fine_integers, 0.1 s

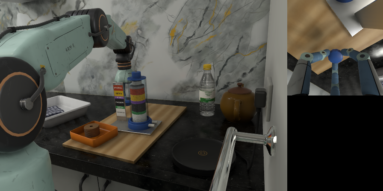R 681 -22 67, -1 0 -100, -6 100 0, 34, tips 0 -23 146, 22 13 146, -22 13 146. Base. Camera -265 -252 369, 95 16 -28, 14 -99 -7
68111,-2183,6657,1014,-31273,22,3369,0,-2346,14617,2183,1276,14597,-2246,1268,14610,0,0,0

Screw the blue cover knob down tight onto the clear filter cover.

66802,-2824,11249,3743,-31063,40,1870,0,-1585,14351,1242,738,14246,-1248,681,14204,3,1,0
